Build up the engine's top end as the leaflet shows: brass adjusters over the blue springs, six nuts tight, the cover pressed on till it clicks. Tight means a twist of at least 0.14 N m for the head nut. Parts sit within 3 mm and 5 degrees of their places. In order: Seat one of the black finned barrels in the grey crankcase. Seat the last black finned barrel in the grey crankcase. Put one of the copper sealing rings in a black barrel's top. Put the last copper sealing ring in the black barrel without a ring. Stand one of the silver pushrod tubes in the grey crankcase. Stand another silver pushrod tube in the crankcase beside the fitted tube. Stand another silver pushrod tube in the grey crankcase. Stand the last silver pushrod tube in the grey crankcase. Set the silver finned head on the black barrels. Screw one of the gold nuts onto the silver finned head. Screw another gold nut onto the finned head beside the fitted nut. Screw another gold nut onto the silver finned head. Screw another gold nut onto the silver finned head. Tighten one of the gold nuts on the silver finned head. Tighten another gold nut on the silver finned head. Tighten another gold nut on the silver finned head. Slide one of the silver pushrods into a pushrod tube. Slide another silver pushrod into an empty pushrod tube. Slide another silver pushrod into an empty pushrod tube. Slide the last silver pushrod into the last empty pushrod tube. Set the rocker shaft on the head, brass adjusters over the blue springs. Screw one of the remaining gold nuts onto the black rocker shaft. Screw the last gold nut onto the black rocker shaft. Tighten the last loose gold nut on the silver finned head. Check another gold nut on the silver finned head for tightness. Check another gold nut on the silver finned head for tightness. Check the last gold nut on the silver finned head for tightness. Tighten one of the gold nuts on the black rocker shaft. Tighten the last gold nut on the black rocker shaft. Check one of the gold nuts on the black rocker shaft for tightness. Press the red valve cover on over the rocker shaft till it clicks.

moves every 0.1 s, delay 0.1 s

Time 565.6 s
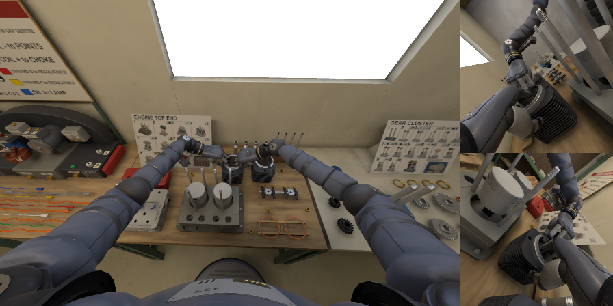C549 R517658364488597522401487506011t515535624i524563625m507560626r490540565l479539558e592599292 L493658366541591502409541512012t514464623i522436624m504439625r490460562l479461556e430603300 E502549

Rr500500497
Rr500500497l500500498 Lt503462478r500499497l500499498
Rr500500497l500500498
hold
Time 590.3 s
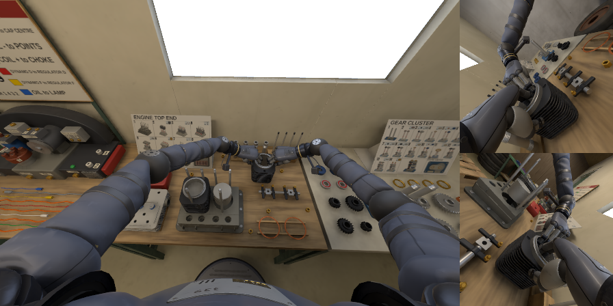C550 R557658366475594521403474500010t517537623i524564624m509561625r490541557l479540552e605596285 L533658367533593517406531512011t515466623i523438624m506441625r490459557l478459552e447587312 E502549

R500476499 L500475499r499498499e488495502
R499483498r499501499 L499482497
hold
R500492498 L499492498
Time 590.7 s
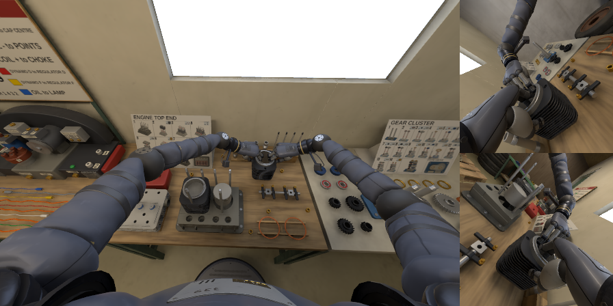C550 R557651366475594521403474500010t516537623i524564624m506561625r490542556l478541551e607593284 L533652368534593518406532512011t515466623i523439624m506441625r490457556l478458551e443585312 E502549

hold
R500494498500500501500
hold
hold
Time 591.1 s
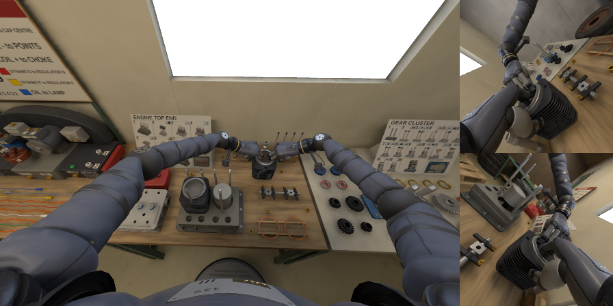C550 R557651366475594521403474500010t516537623i524564624m506561625r490542556l478541551e608593284 L533651367534592518406532512011t515466623i523439624m506441625r490457556l478458551e443585312 E502549

L499495498
Lt504460478i498515494
R500496498 L499495498500501498500
R498488496 L497487496
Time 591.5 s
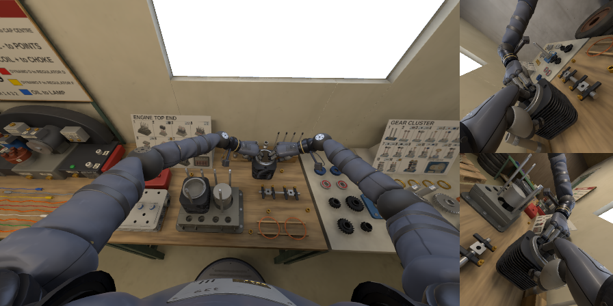C550 R557651366475594521403474500010t516537623i524564624m506561625r490542556l478541551e608593284 L533651367534592518406532512011t514466623i522439624m506441625r490457556l478458551e443585312 E502549

R493475492 L493475492
R490463489500499502500e515487495 L489462489
R487458487e516484495 L487456486
R487455486t503537479r500501500l500501500e515484495 L486455485
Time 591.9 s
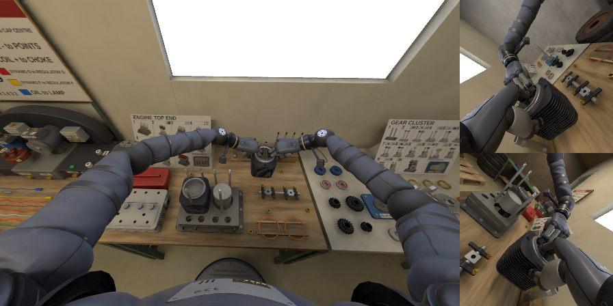C550 R554641364474594521404473500010t516537623i524564624m505561625r490542556l478541551e611590282 L530641365534592517406533513011t514466623i522438624m506441625r490457556l478458551e436580313 E502549

R487455486e513485495 L487455486500500499500
R488456487e511485497 L488455487
R488456487e510485498 L488455487500500499500
R487456487501499501500e508485500 L487455486
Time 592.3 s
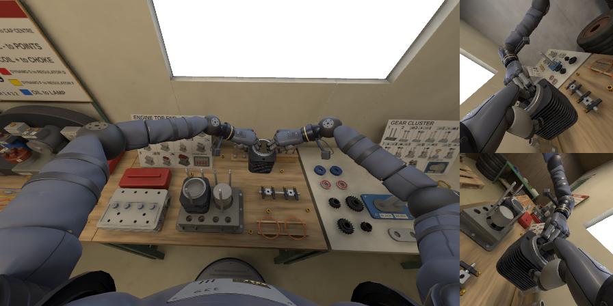C550 R549624359474594521404473500010t516536623i524564624m505561625r490543556l478542551e617584281 L525624360534592518406532512011t514466623i522439624m506441625r490457556l478458551e424566315 E502549

R486456486e507486500 L485455485
R484458483500499501500e505487501 L483457483500500499500
R481461481e504488501 L481460480
R478465478500499502500e503490501 L477464477500500499500
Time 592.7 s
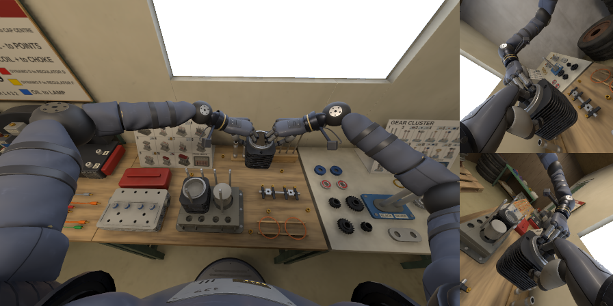C550 R543607353474594521404473499010t516536623i524564624m505561625r490543556l478542551e621577280 L519607354534592518406532511011t514466623i522439624m506441625r490457556l478458551e414552313 E502549

R475470475e503490501 L474469475
R472475473500499501500 L472474473500499499500
R470478472 L470478471e468483477
R469482470 L469481470e469486475
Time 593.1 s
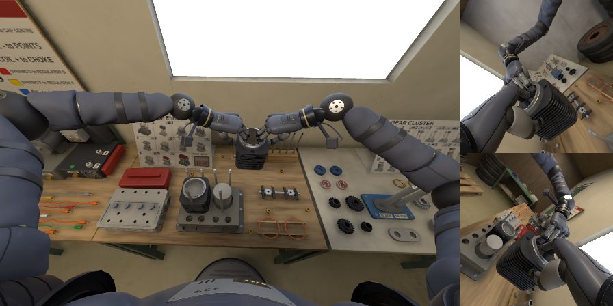C550 R532596343473594521404473498010t516536623i524564624m505561625r490543556l478542551e622573281 L508596344533592519406532510011t514466623i522439624m506441625r490457556l478458551e402542306 E502549

R469484470500499502500 L469482469500500499500
R469485470 L469484469
R469484470500499501500 L469484469500500499500
R470485470 L469484470500500499500
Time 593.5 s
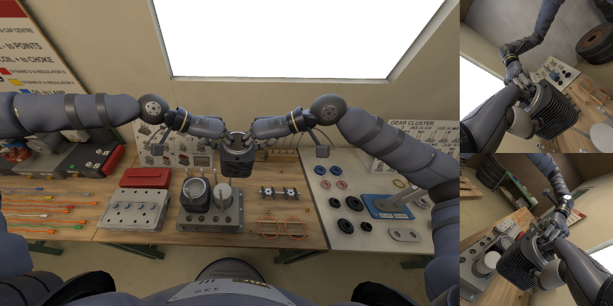C550 R518590331472594520404472497010t516536623i524563624m505561625r490543556l478542551e620571284 L494590332533592519406532509011t514466623i522439624m506441625r490457556l478458551e388536294 E502549

R470485471501499501500 L470484471e473499464
R476489477 L476489476500500499500e480500470
R486496485500499502500 L485496484e488504481
R494501492t502537479 L494500492e494504491
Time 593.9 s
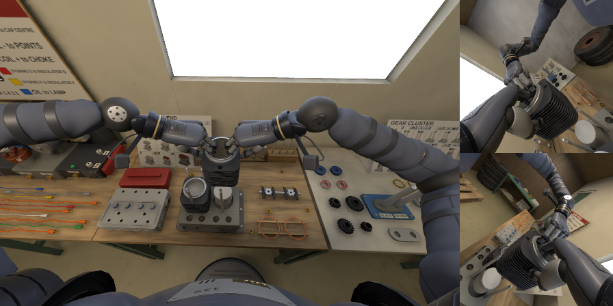C549 R507586321472594521404472496010t516536623i524563624m505561625r490543556l478542551e616570290 L483586322533592519406532508011t514466623i522439624m506441625r490457556l478458551e377536280 E502549

Le499504498
hold
hold
L499496497
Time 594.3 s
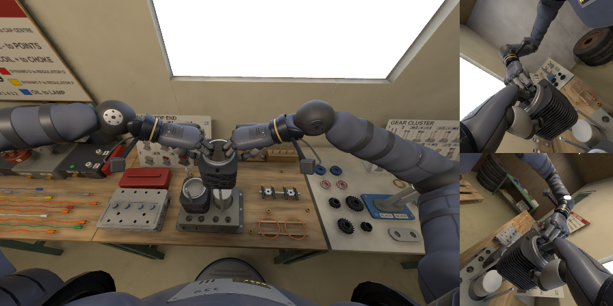C550 R506587320471594520404471496010t515536623i524563624m505560625r490543556l478542551e615570290 L482587321533593519406532508011t514466623i522439624m506441625r490457556l478458551e375537277 E502549

hold
hold
hold
hold
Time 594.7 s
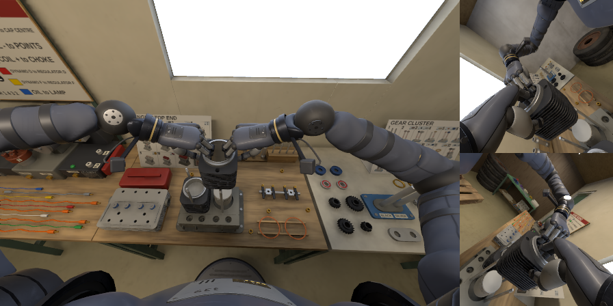C550 R506587320471594520404472496010t515536623i524563624m505560625r490543556l478542551e615570290 L482587321533593519406532508011t514466623i522439624m506441625r490457556l478458551e376537278 E502549

hold
L500496497
R500496496 L500495496t504460478i500514495m499521487
hold
hold
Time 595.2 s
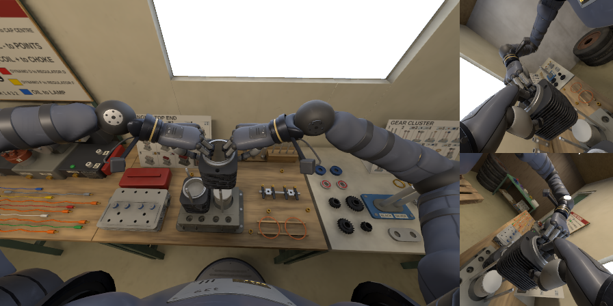C550 R506587320471594520404472496010t515536623i524563624m505560625r490543556l478542551e615570290 L482587321533593519406532508011t514466623i522439624m506441625r490457556l478458551e375537278 E502549

hold
R501501498500499500500 L501501496
R501505497500499499500 L501506496500501497500
R500508497 L500508496
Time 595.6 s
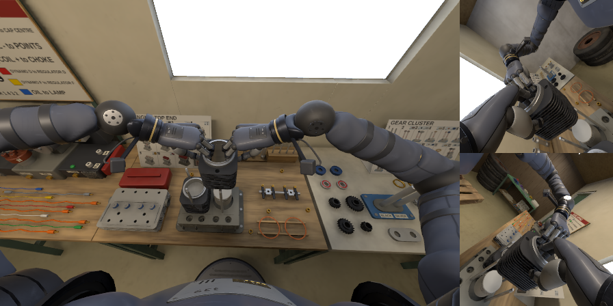C550 R506588320472594520404472496010t515536623i524564624m505560625r490543556l478542551e615571290 L482588320533593519406532508011t514466623i524438624m506441625r490457556l478458551e375537278 E502549

R500508498 L500507497
R500508498 L500507497
R501508498 L501507497
R501508498t501537479 L501507497
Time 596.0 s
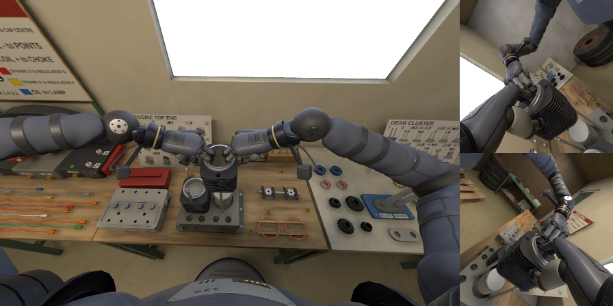C550 R506593320473594520404473496010t515536623i524563624m505560625r490543556l478542551e616573289 L482593320534592518406533508011t514467623i524438624m506441625r490457556l478458551e375540278 E502549

R500507498 L500507497
R500503498
L500498497
hold
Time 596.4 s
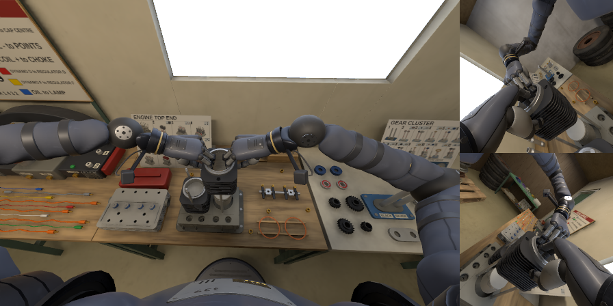C550 R506597320473594520404473496010t515536623i524563624m505560625r490543556l478542551e616575288 L482597320534592518406533508011t514466623i524438624m506441625r490457556l478458551e375542279 E502549

hold
hold
hold
R500502497 L500501497501500499500
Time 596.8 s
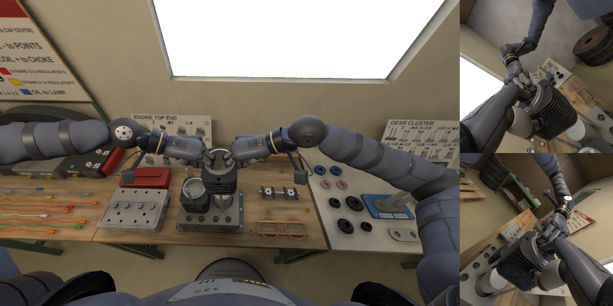C550 R506597320473594520404473496010t515536623i524563624m505560625r490543556l478542551e616575288 L482597320534592519406533508011t514466623i524438624m506441625r490457556l478458551e375542279 E502549

R500508497500499502500 L500506496501500500500
R500512497e502506495 L500510496
R500513497e501505496 L500511496
R500515496e501505496 L500513496
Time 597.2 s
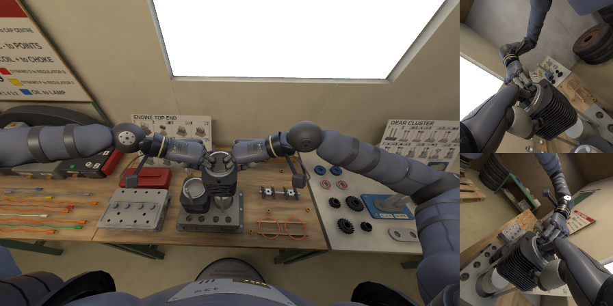C550 R506601320472594520404472495011t515536623i524564624m505561625r490543556l478542551e616576287 L482601320533592520406532507011t514466623i524438624m506441625r490457556l478458551e376543279 E502549

R500516496 L500515496
R500520498 L500519497
R500523499 L500522498
R500527499 L500525498
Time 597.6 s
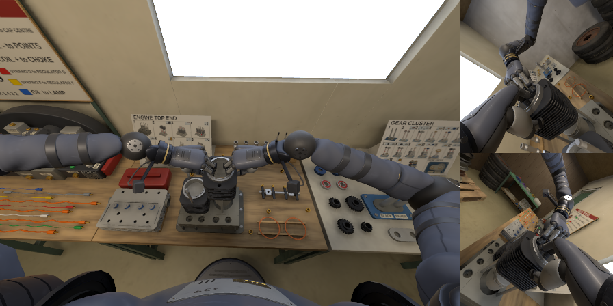C550 R506610321472594519404472496011t515536623i523564624m505560625r490543556l478542551e616579285 L482610321533592519406532507011t514466623i523438624m506441625r490457556l478458551e377546282 E502549

R500529499 L500528497e504514507
R500531498 L500530497e504514505
R500530498 L500529496e502520502
R500527498 L500526496e501522500
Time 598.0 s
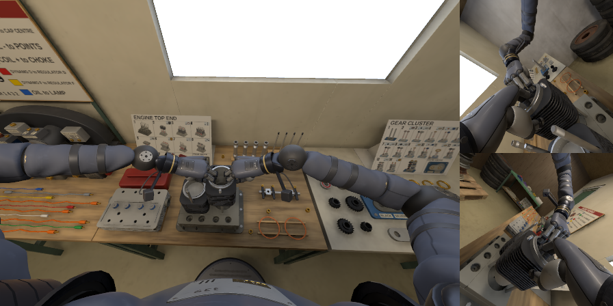C550 R506624321472594519404472496011t515536623i523563624m505560625r490543556l478542551e615585283 L482624321533593518406532507011t515467623i523438624m506441625r490457556l478458551e379552285 E502549

R500522498 L500522496e501520499
R500518498 L500517497e500517498
R500514498 L500513497e500515497
R500511498 L500510496e499513496
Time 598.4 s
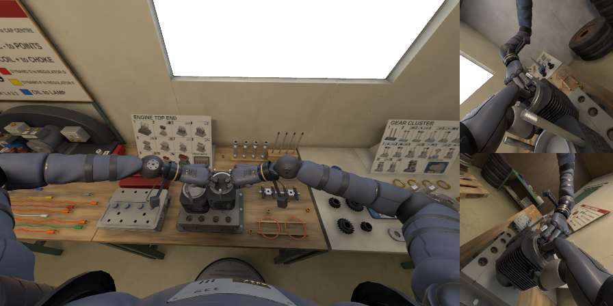C550 R506634321472594519404472496011t515536623i523563624m505560625r490543556l478542551e614590281 L482634322533593519406532507011t515467623i523438624m506441625r490457556l478458551e380559287 E502549

R500508497 L500507495e498509496
R500504497t500536480 L500503495e499509496
Le498508495
hold
